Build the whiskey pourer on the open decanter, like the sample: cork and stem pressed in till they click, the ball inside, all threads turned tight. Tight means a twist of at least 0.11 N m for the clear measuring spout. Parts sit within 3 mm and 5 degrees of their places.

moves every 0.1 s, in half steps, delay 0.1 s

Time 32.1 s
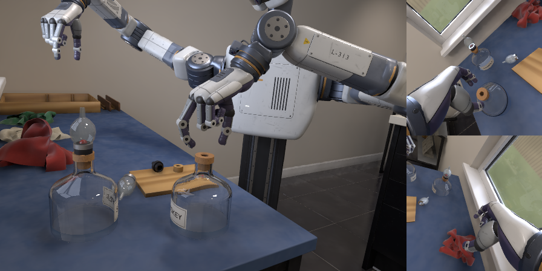C514 R406504452501600499485499401045t515504625i515584625m507544574r490540566l479539559e430484550 L500534385499600504592500539051t515486625i524419626m506421625r490459563l479461558e602509388

R553536497492436496500t500499500i500501500 L496452508521456504500
R559548495490432497500t500502500i500501500 L496462508522454503500r500501501
R562556498489432499500m501500500 L496470508524456502500e482470503
R564558498489432499500 L496476508523456500500
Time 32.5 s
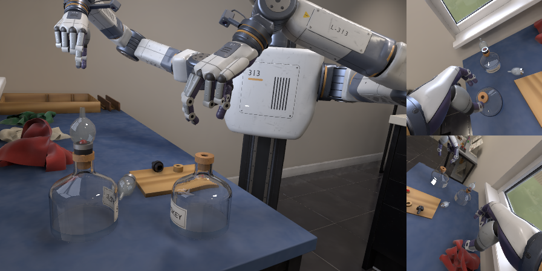C514 R417510451504600494529493404042t515507625i515584625m506544574r490541567l479539560e426493549 L499523387493598516577495564050t515486624i524421626m506421625r490459565l479461560e600503389

R564562498489434499500 L497482510523458497500
R565566495487434500500 L496488511523458497500
R565568495487434503500 L495492509525458496500
R566568497485434504500 L496494511526458495500
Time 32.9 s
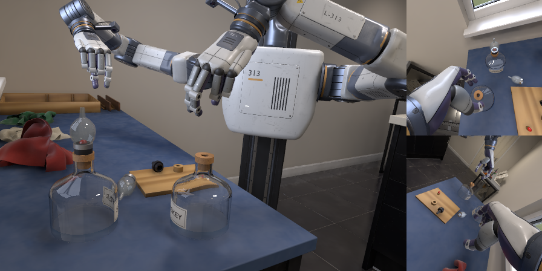C514 R432524450509599488573485433040t515508625i515584625m507544574r490541567l479539560e423500546 L498519390486594530551481584050t515486624i524421626m506421625r490460566l479461560e595498390

R566570497485434504500 L497498510527458492500
R566572497485434504500 L497504510528460491500
R566572497485432507500 L495508509527460489500
R563570497483434508500 L495512509529462488500e479486506
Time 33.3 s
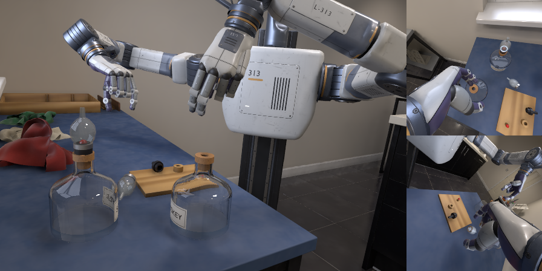C514 R444536450512598483594483469040t515509625i515584625m507544574r490541567l479539560e420503542 L497519392480589542527464589050t515486624i524421626m506421625r490460566l479461560e592497390

R563570497483436508500 L496516511529462488500e485476507
R562568498483436508500 L497522510530462487500e486484505
R556562497482438509500 L499530508529466485500
R546554497483444508500 L498536507526470485500
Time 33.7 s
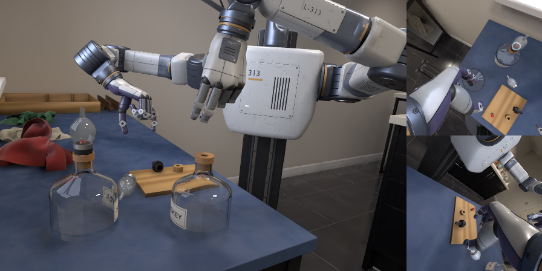C514 R457551449516596478598488516040t515509625i515584625m507544574r490541567l479539560e415506532 L496521394474581553500445584050t515486624i524421626m506421625r490460566l479461560e588494391

R537542499485452507500 L498540504523474487500e486510501
R526528500488460507500 L498542504520480490500e493504501
R516516501489470506500 L500540503515486491500e496502501
R507508499495482504500 L501526502509492495500
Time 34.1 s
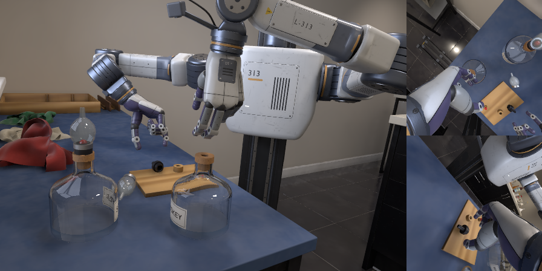C514 R465560448519595474587496550040t515509625i515584625m507544574r490541567l479539560e412509522 L495529396471574561479433571050t515486624i524421626m506421625r490460566l479461560e585496392

R502504499498494501500 L500512500503496498500
L500500500
hold
hold
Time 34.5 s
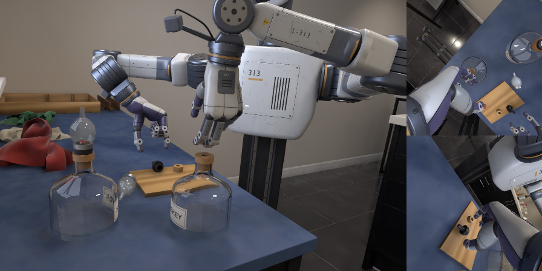C514 R466561448520594473583499556040t515509625i515584625m507544574r490541567l479539560e411510520 L495533396471572563475431568050t515486624i524421626m506421625r490460566l479461560e585497392

hold
R505516496t500504500i500494500
R511532491t500510500i500490500
R515542491t500510500i500495500
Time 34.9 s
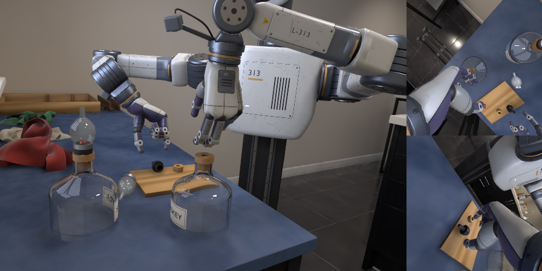C514 R466563448520594473583499556037t515511625i515581625m507544574r490541567l479539560e411510520 L495532396471572563475431568050t515486624i524421626m506421625r490460566l479461560e585497392

R514542489t500503500i500495500
R513538490t500503500
R509532493t500500499i500497500r500500499l500500499
R506522495t500504499i500495499m500500497r500500497l500500498
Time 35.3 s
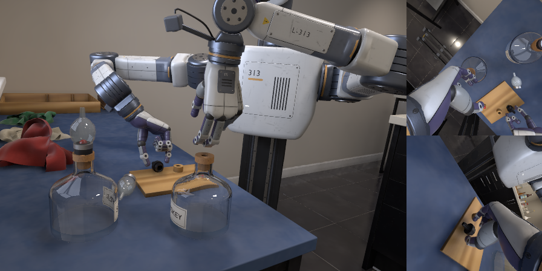C514 R469571446520594473583499556026t515518625i515574625m507544574r490541567l479539560e411512516 L495532396471572563475431568050t515486624i524421626m506421625r490460566l479461560e585497392

R505514496t500502500i500498500m499500500r500500499l501500500
R503506498i500501500r500500501l500500501
Rm500500502l500500501
hold
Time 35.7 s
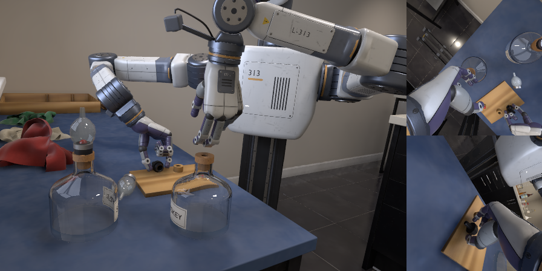C514 R470573445520594473583499556023t515520624i515573625m506543574r490541566l479539560e410514514 L495532396471572563475431568050t515486624i524421626m506421625r490460566l479461560e585497392

hold
hold
hold
hold
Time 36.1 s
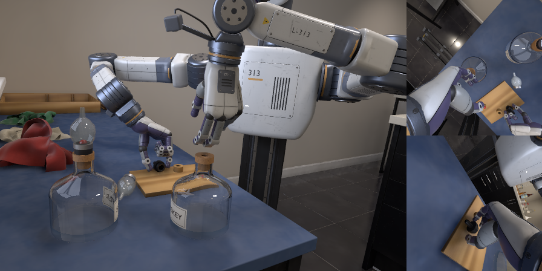C514 R470573445520594473583499556024t515520625i515574625m506544575r490541566l478539560e410514514 L495532396471572563475431568050t515486624i524421626m506421625r490460566l479461560e585497392

hold
hold
hold
hold
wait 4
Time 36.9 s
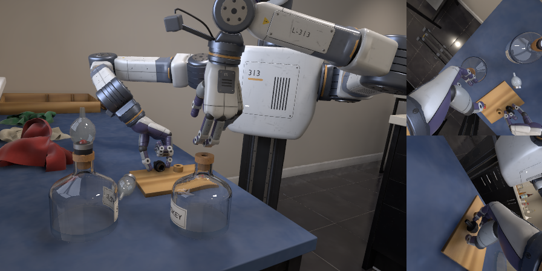C514 R470573445520594473583499556024t515520625i515574625m506544575r490541566l478539560e410514514 L495532396471572563475431568050t515486624i524421626m506421625r490460566l479461560e585497392

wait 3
R493476508t500489500i500510500
R488452514 L503496500500498503500
R488446514503500498500i500508500 L515480506493482511500
R490456510508498494500 L529466515487464515500
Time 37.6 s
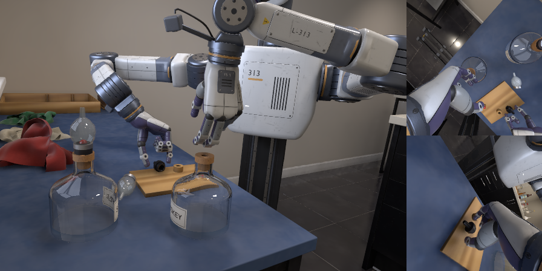C514 R468569446520594473583499556035t515512625i515582625m506544575r490541566l478539560e411512517 L495532396470572563475431568050t515486624i524421626m506421625r490460566l479461560e585497392

R492468506509500493500 L537472525485456519500
R492476503508500491500 L532496531486458518500
R494486502 L522522528489466516500
R497492500505500496500 L513536520494476512500
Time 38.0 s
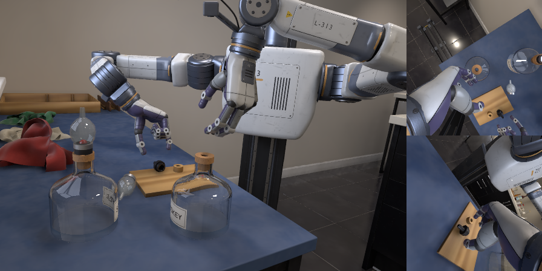C514 R467561448524594478582492556040t515509625i515584625m506544575r490541566l478539560e411511518 L501528400447572544465434566050t515486624i524421626m506421625r490460566l479461560e598494390

R500498500 L506530508
R500500500502500499500
L500502500500500500500
hold
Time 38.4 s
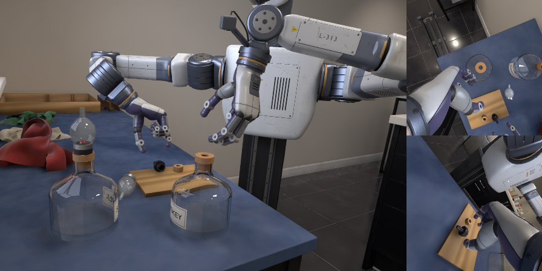C514 R467560448526594480582489556040t515509625i515584625m506544575r490541566l478539560e411511517 L502533402438570536462433564050t515486624i524421626m506421625r490460566l479461560e602497389

R500500500
R503510498t500511500i500490500
R508526494t500505500i500495500m500500499r500500499l500500499
R511538491r499500500l501500500
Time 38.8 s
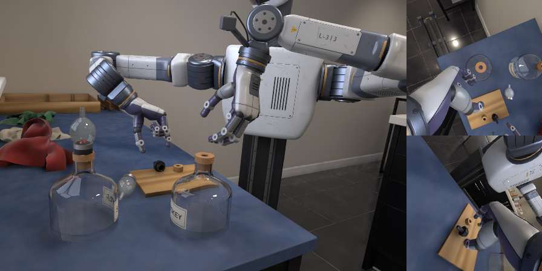C514 R467561448526594479582489556037t515511625i515582625m506544575r490541566l478539560e411511517 L502533402438570536462434564050t515486624i524421626m506421625r490460566l479461560e602497389

R513544490t500503500i500496500
R511540491t500503500
R509536493t500504500m500500501
R508528494500498500500i500497500m499500500
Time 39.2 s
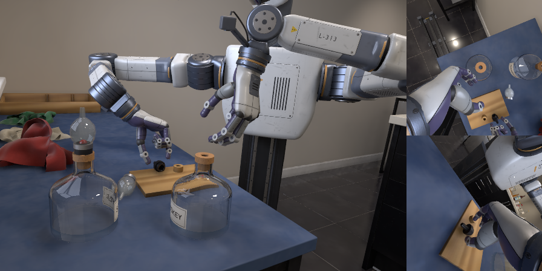C514 R469569447526594480582489556027t515517625i515575625m506544574r490541566l479539560e410514514 L502533402438570536462434564050t515486624i524421626m506421625r490460566l479461560e602497389

R506518495t500504499i500495499m500500498r500500497l500500498
R503510498t500501500i500501500m500500501r501500500l500501500
Ri500502500m500500501l500500501
Rl500500501 L500500500
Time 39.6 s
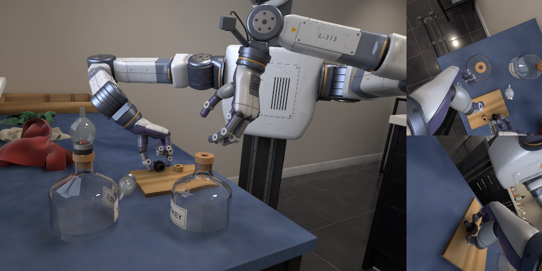C514 R470573446526594480582489557022t515521624i515571625m506543573r490540565l479539559e410515512 L502533402438570536462434564050t515486624i524421626m506421625r490460566l479461560e602497389

R501500502
hold
hold
hold
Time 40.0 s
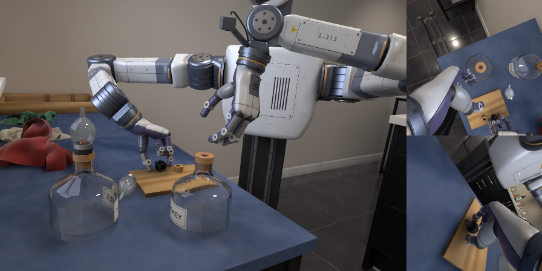C514 R470573446526594480582489557024t515519625i515574625m506543574r491540566l479539560e410515512 L502533402438570536462434564050t515486624i524421626m506421625r490460566l479461560e602497389

hold
hold
hold
hold
R494480505t500494500i500506500
